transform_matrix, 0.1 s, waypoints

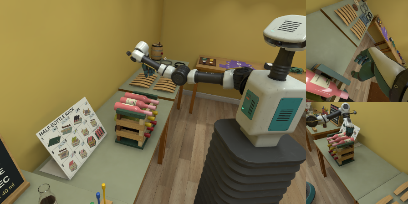R 436 -648 379, -14 17 -98, -40 -91 -10, 32, tips 15 24 124, 21 71 126, 4 71 126, -13 71 122, -28 73 109. Base. Camera 612 674 902, -15 -86 -48, -99 13 7
matrix: 0.909 -0.395 -0.136 0.436 -0.372 -0.913 0.170 -0.648 -0.191 -0.104 -0.976 0.379; gripper: 0.032; thumb: 0.015 0.024 0.124; index: 0.021 0.071 0.126; middle: 0.004 0.071 0.126; ring: -0.013 0.071 0.122; little: -0.028 0.073 0.109
base: 0.000 0.000 0.000

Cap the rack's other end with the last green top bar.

done
